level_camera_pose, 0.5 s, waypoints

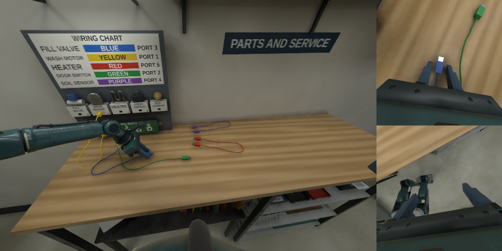R 391 185 127, 0 100 0, 100 0 -7, 110. L -202 471 417, 47 87 16, 31 0 -95, 34. Base. Head 4 36. Camera 488, 0 59 81, 100 0 0
R598546282500600500600500493110 L449618354547587516531500405034 B500500500 E500500

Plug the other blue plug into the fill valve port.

L449618354547587516532499405000
